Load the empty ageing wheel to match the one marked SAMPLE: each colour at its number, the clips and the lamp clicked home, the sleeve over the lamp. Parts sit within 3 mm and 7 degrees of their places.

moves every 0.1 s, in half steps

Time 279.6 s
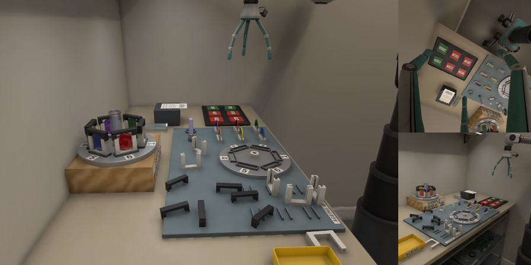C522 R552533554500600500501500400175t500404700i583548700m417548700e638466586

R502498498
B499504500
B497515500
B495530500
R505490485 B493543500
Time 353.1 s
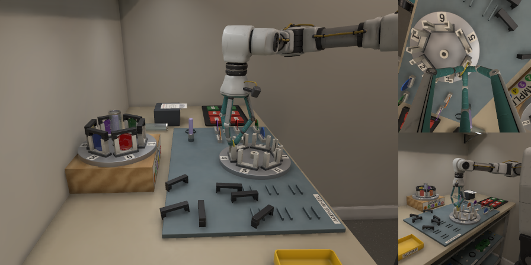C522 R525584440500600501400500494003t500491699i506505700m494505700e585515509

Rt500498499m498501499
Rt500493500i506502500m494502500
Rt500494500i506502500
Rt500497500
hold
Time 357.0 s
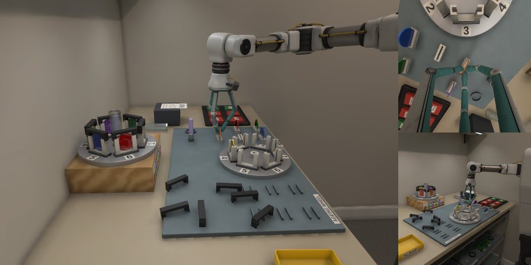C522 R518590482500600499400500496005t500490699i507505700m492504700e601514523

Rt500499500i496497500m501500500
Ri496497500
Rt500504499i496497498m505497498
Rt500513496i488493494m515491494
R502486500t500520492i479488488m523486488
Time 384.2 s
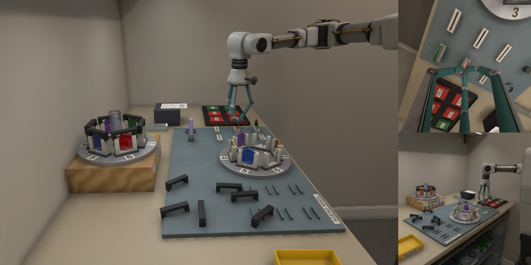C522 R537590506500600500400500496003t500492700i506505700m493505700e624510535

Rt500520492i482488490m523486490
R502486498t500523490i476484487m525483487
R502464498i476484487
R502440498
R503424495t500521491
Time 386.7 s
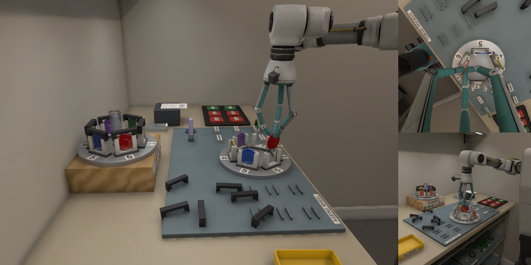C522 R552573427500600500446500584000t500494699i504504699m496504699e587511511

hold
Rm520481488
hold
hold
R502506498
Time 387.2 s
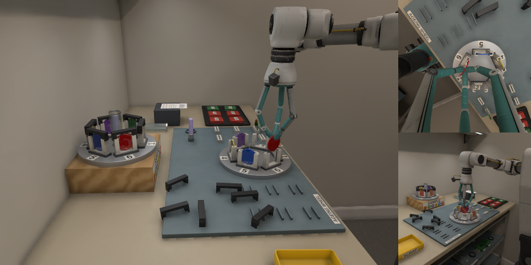C522 R552574427500600500446500584000t500493699i504504699m496503699e587512511

R502512498
R502518498
R502518498i479482488
R502522498
R502524498e505506503
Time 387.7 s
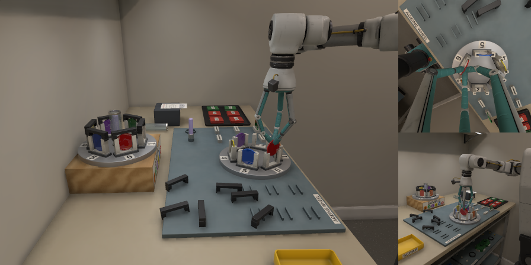C522 R552578427500600500446500584000t500493699i504503699m496503699e587513511

R502528498
R502528498
R502528500
R502522500
R502514498
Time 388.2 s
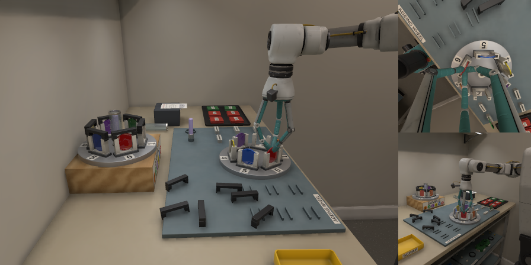C522 R552584427500600500446500584000t500493699i504503699m496503699e587515511

hold
Rm519480488
hold
hold
Rt500511496i490491495m510490495
Rt500501500i500501500m501500500
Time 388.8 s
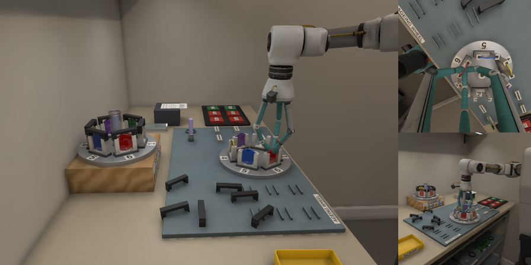C522 R552584427500600500446500584000t500493699i504503699m495503699e587516511

Rt500499500i501501500m499501500
Rt500499500i501501500m499501500
Rt500498500i501500500m498500500
Rt500498500i502501500m498501500
Rt500494500i507503500m494503500
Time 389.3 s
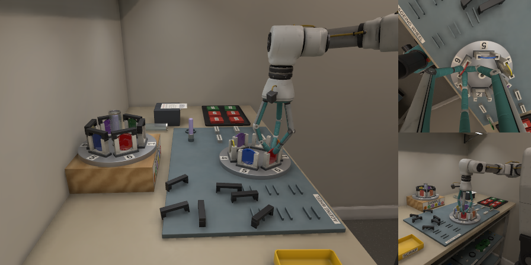C522 R552584427500600500446500584006t500489700i507505699m493505699e587516511

hold
Rt500497500
hold
Rm499500500
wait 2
R502474500
R503452503502498500500t500499500i502500500m498501500
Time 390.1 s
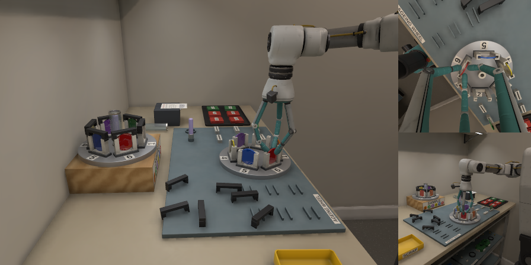C522 R552584427500600500446500584017t500485700i512508699m487508699e587516511

R504440528500490500500
R507448558500478500500
R507468595500464500500
R507486621500454500500
R508500636502448500500
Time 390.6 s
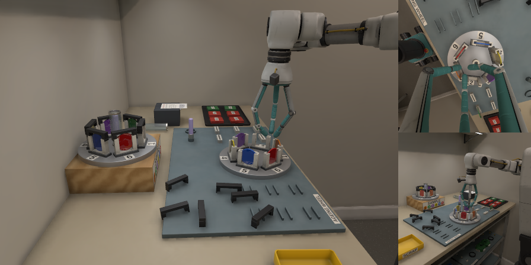C522 R553575439500600500433500574020t500484700i514508699m486509699e596511520

R508504642502446500500
R508506644502446500500
R510506645502446500500
R510508645502444500500
R510506645502444500500
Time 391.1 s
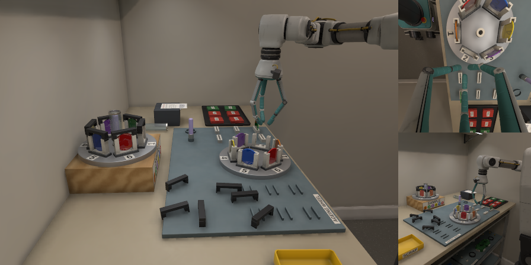C522 R555577469500600500410500544020t500484700i514508699m486509699e619509534

R508506644500444500500
R508506644500444500500
R509506641500446500500
R510508633502448502500
R507518603502460502500
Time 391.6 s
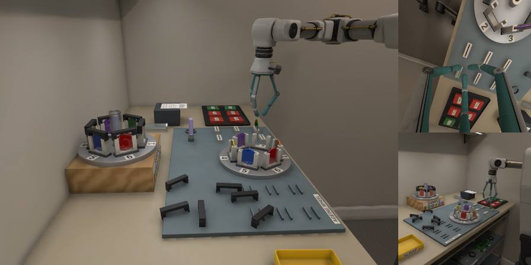C522 R557579498501600499400501508020t500484700i514508699m486509699e638506540

R505526569502474502500
R504524534502486500500
R503514514
hold
hold
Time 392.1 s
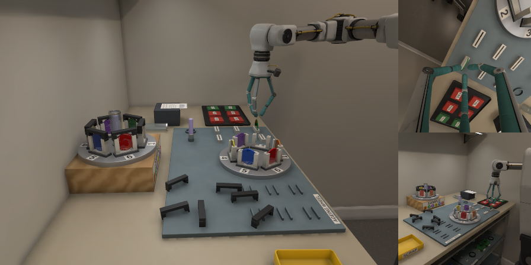C522 R557583507500600500400500496020t500484700i514508699m486509699e643505540

hold
R502512498
R501526496
R501534496
R502534498t500504500i498499500m502498500
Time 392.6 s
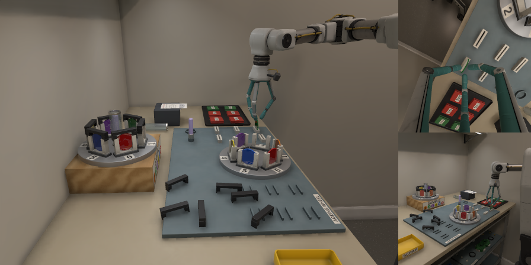C522 R557587507501600500400501496020t500484700i514508699m486509699e642506540

R502524498t500506500i496498500m504497500
hold
R502504498t500506500i496498500m504498500
Rt500506500i496498500m504498500
Rt500506500m504498500
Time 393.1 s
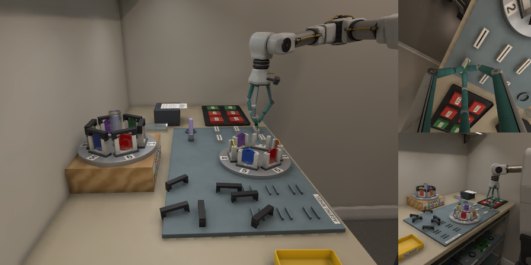C522 R557590507500600500400500496007t500492700i509506699m490506700e642506540

R502498498t500500499i501500500m505497500
Rt500503498i499499499m502498499
Rt500511496i489493496m510493496
Rt500519493i480488491m517489491
Rt500523490i475484487m524484487
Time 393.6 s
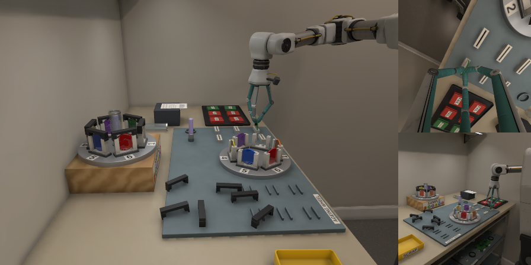C522 R557590507500600500400500496000t500495699i504505698m495505699e642506540

R502486498i480484489
R502464498t500521491
R501446487500494502500i481483489m521483488
R499434469500484502500
R497438441500466500500
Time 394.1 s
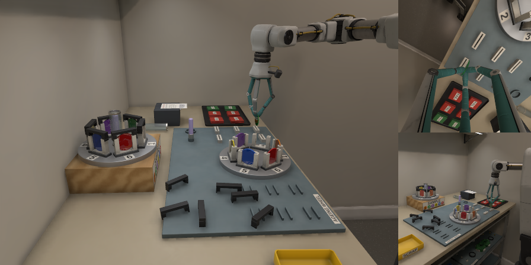C522 R557584505500600501400500493000t500495699i504505698m495505699e642506540

R492446410500448500500e451498491
R490456385500434498500i482482489m520482488
R488460374500426500500
R491462369500424500500
R489462369500422500500
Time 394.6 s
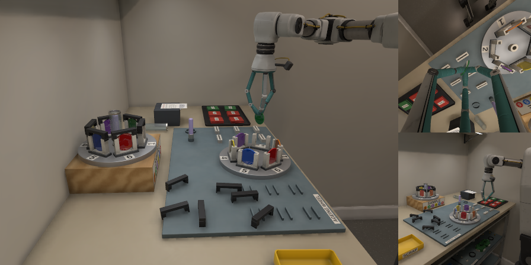C522 R554574482500600500415500447000t500495699i504505698m495505698e629506537

R489464371500424500500
R490466373500424498500i483481490m519481489
R491476387500432498500e417500459
R494494411500446500500
R497512439498464500500
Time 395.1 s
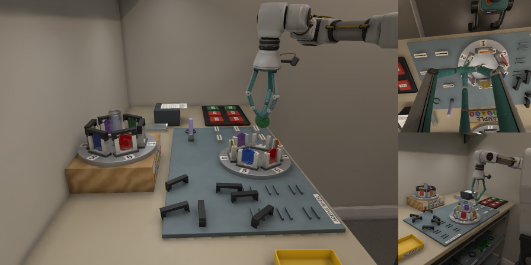C522 R551570459500600501448501414000t500494699i504504698m495504698e610507529

R500526463498480500500
R502528481
R502520491
hold
Ri484481490m518481489
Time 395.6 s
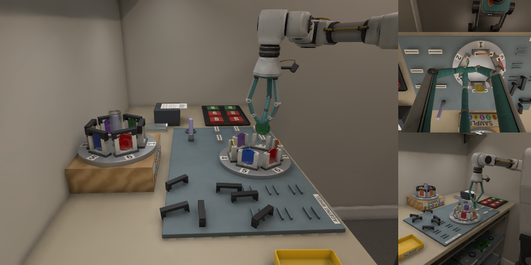C522 R551574456500600500454500411000t500494699i504504698m495504698e607509528

hold
hold
R502504500502500500500
R500510500502498500500
R500514500i485481490m517481489
R500516498
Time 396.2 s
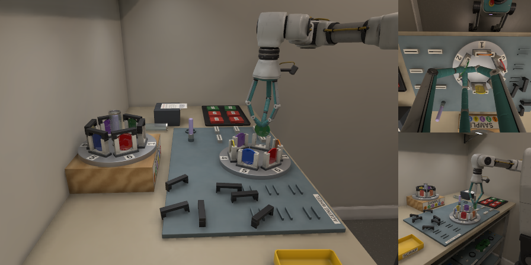C522 R551576456500600500454501411000t500494699i504504698m495504698e607510528

R502520498
R502522498
R502526498i486481491
R502530498
R503528497
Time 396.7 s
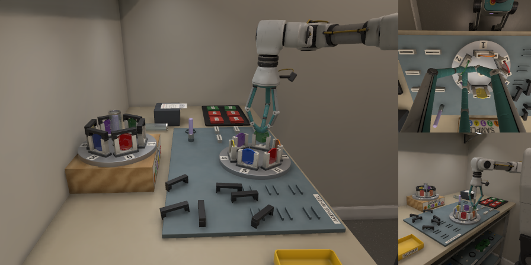C522 R551581456501600500455501411000t500494699i504504698m495504698e607512527

R503524497
R502514500
Ri487481491m516481490
hold
hold
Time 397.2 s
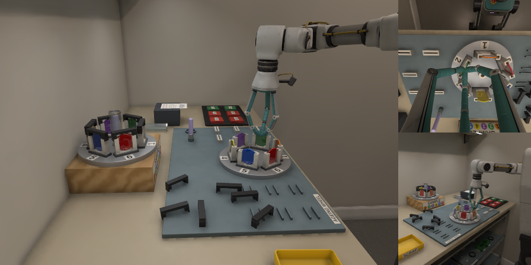C522 R551584457500600500454501411000t500494699i504503698m495503698e608513528

hold
R502498498502500500500t500512496i493490496m508490495
Rt500501500i500500501m500500501
Rt500499500i501500500m499500500
Rt500499500i501501500m499501500
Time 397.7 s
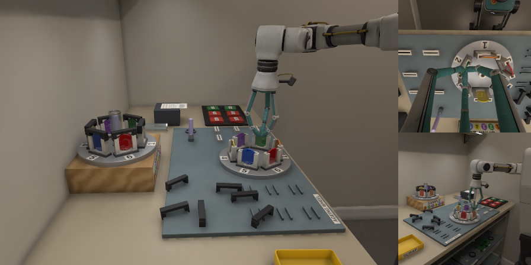C522 R551584456501600501455501411003t500491700i506505699m494505699e607513527

Rt500498499i502500499m498500499
Rt500498499i503501499m498501499
Rt500494499i507503500m494502500
Rt500495500i506503501
Ri504501502
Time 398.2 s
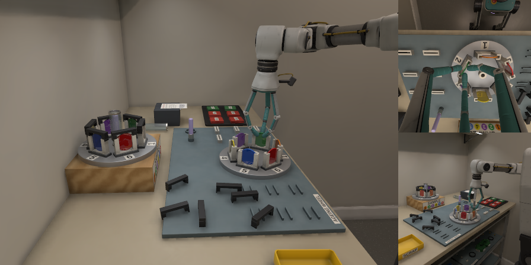C522 R551584457501600501454501411015t500485699i512508698m488507699e607513527

Ri501500501m498501501
hold
hold
hold
hold
R503474497
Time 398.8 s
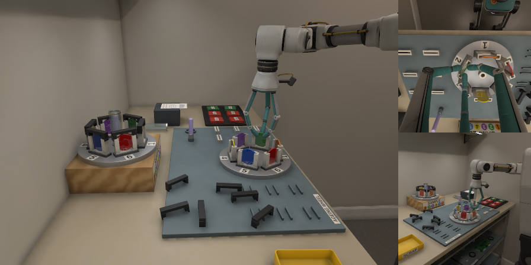C522 R551584457501600501455501411016t500485699i512507699m488507699e607513527

R502448498m498500500
R496424493m499500500
R486418485500498500500t500497500i503502500m497502500
R461438464500482500500t500491500i508505500m493505500e457478473
R435466441500462500500t500490500i509505500m492505500e432488452
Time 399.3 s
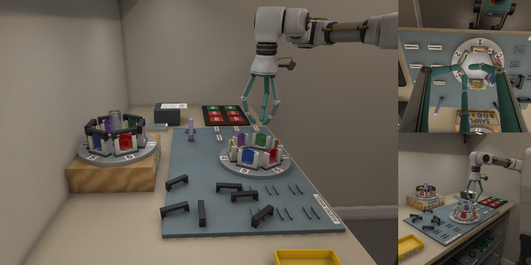C522 R547571454500600501459501409028t500479699i517510699m482510699e604509526

R412494421500448500500
R400512412500442500500
R393522407500442502500
R392526405498442502500
R392528405498442502500
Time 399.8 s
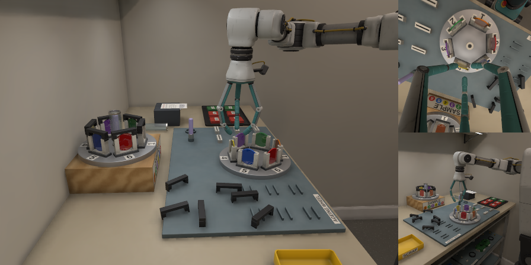C522 R526575437501600501497501400037t500474699i522513699m478513699e585511509

R392528405498442502500
R392528405500442502500e432510388
R392528405500442502500e436506381
R392528405499442504500e441504376
R393528407499442504500e445504367
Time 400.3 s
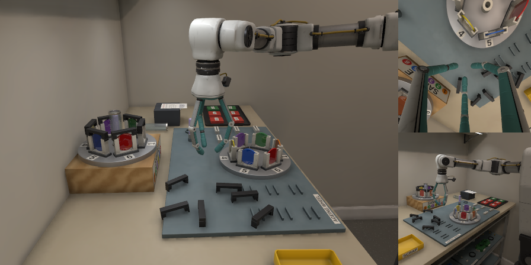C522 R503581418501600500537500407038t500474699i522513699m478513699e569512485

R393528409498442502500e453502357
R401528416498446502500
R424532435501458504500
R451536456501474504500
R477528479501486504500
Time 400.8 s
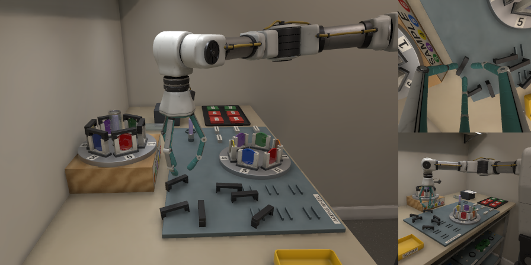C522 R486588405501600500563500422038t500474699i522513699m478513699e562513459

hold
R498504498
hold
hold
hold
R503512497
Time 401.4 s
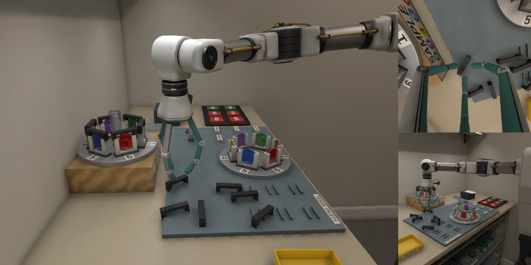C522 R485589405500600500565500424038t500474699i522513699m478513699e561514458

R505526497
R505534497
R503532497t500502500i498499500m502499500
R503522497t500508500i493496500m504497500
R503514497t500510500i496498500
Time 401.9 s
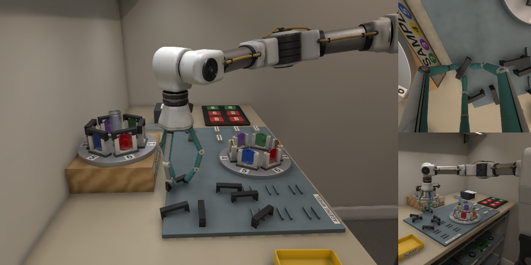C522 R486595404500600500565500424029t500479699i518511699m481511699e562517457

Rt500504500i496498500m504497500
Rt500503500i497498500m504498500
Rt500502499i497498499m503498499
Rt500513496i485491494m515492494
Rt500502499i497498499m504498499
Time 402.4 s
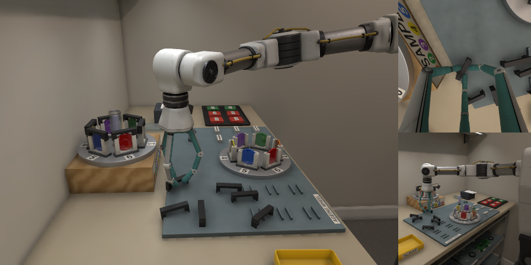C522 R486596404500600500565500424014t500485698i510508697m490508697e562518457

Rt500511497i487491496m513492496
Rt500520493i480486491m520486491
Rt500521492i478485489m522485489
R504496499t500518494i485487493m514488493
Rt500511497i494492497m507493497
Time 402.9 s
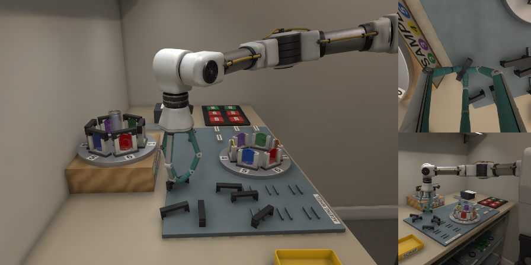C522 R486596404500600500565500424005t500487698i504506696m496506696e562518457

Rt500507499i497495499m503495499
Rt500505499i500497500m500497500
Rt500504499i502498500m498498500
Rt500503499i503499501m496499501
Rt500502500i504499501m495499501
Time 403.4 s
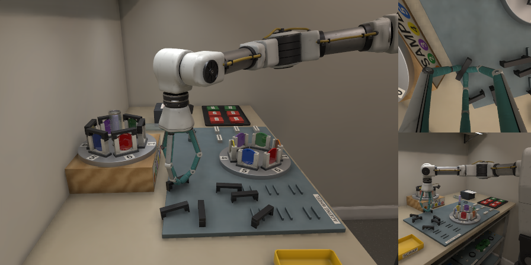C522 R486596404500600500565500424010t500485699i506507697m494507697e562518457

Ri505499501m495499501
Rt500502499i505499501m495500501
R502486500t500502499i504499501
R504466499m497499501
R514450509500494500500t500503500i499498500m501498500
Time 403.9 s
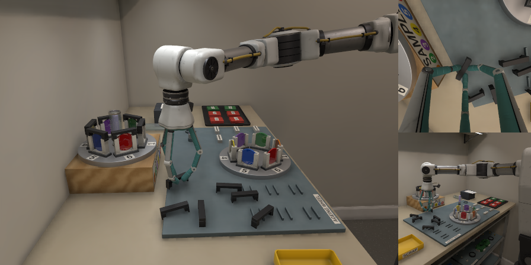C522 R486593404500600500565500424016t500484699i511508699m489508699e562517457

R532444525500482500500t500505499i495497498m504496499
R556446547500466500500e514476591
R574452565500454500500i497498499m502497499
R587458577500446500500t500504499i500498500m501498500
R594462581500442498500t500503499i501499500m500499500
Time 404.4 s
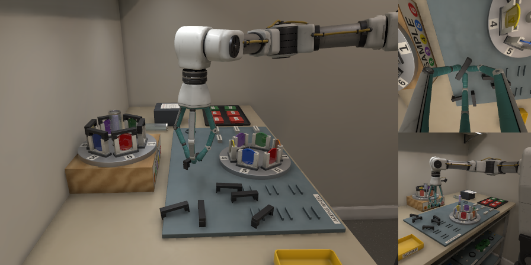C522 R498584415499600500582501443014t500484700i510508699m490508699e566513476

R597462583500440498500
R597462583502440498500t500502500i501499500m500499500
R596462581502440498500m499499500
R594464581502440498500e563478605
R589470576502442498500t500502499i501499500m498499500
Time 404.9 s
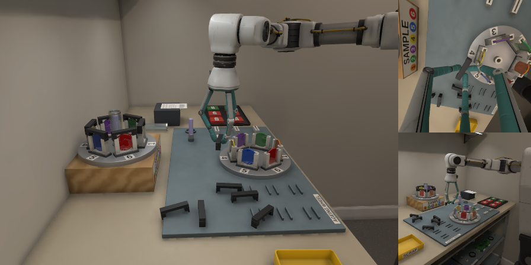C522 R517577432499600500598501482016t500484700i511508699m489508699e577510499

R579478566500448498500
R561494550500460498500
R538512530
R522520516
R512516506502496498500
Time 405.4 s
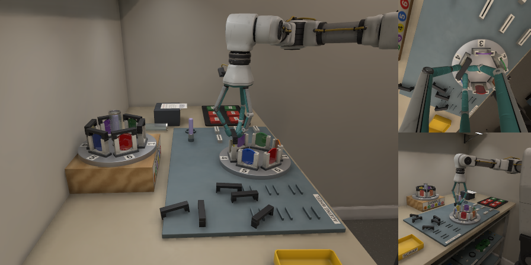C522 R527578440500600499600500503016t500484700i511508699m489508699e586509510

hold
hold
R502498498
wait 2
R502498498500500502500
R500498498498500502500
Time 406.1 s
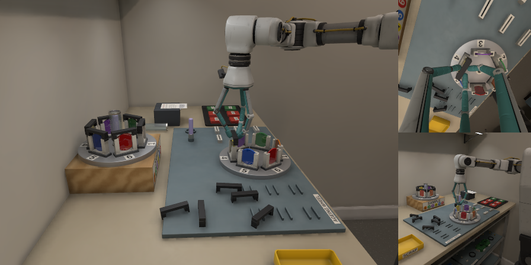C522 R527578440500600500600500504016t500484700i511508699m489508699e586510510

R500502498495498505500
R498504500495498505500
R500508500
R500510500
R502514498498500502500
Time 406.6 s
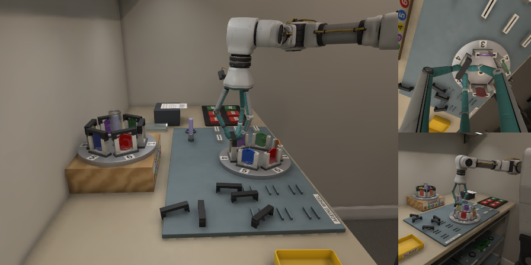C522 R526580440498600497600502505016t500484700i511508699m489508699e588511512

R502512498
hold
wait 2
Rt500501500m499500500
Rt500499500i499500500m500499500
Ri501500500m499500500
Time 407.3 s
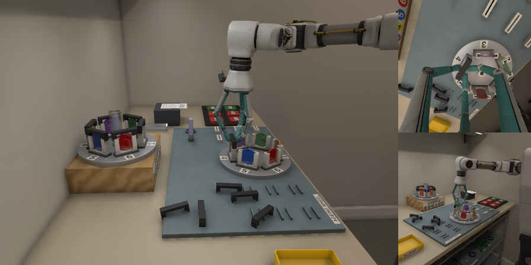C522 R526581440497600497600503505017t500484700i511508699m489508699e588512512

Rt500498500i502501500m498501500
Rt500498500i503501500m497502500
Rt500497500i503502500m497502500
Rt500494500i507503501m493503501
Ri507503501
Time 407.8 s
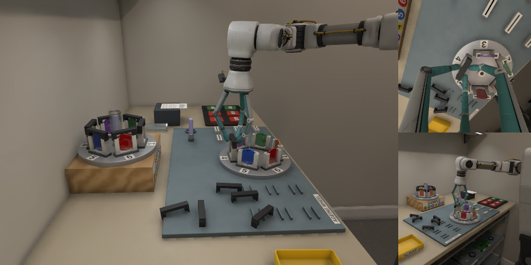C522 R526582440497600497600503505025t500479700i515511699m485511699e588512512

hold
Ri503500500m497501500
hold
Ri501500500m499500500
R502492500
R502486500
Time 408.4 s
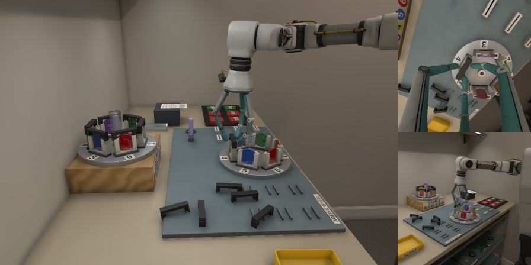C522 R526581440497600497600503505035t500476700i521512699m479513700e588512512

R502478500
R503474497
R500474498502500500500
R495478497
R487486497503500497500
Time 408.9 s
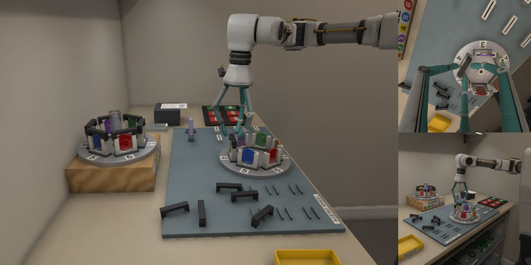C522 R526577440497600497600503505035t500476700i521512699m479512700e588510512

R478492495505500495500
R478496495
hold
hold
hold
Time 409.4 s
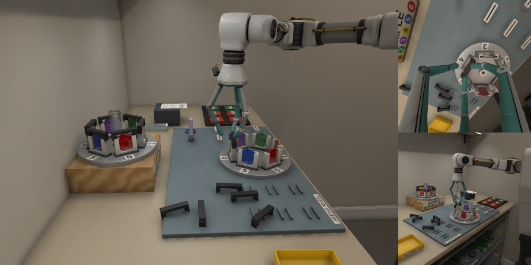C522 R523577440499600499600501505035t500476700i521512699m479512700e584509509

hold
hold
hold
R500498498
R500498498502500500500
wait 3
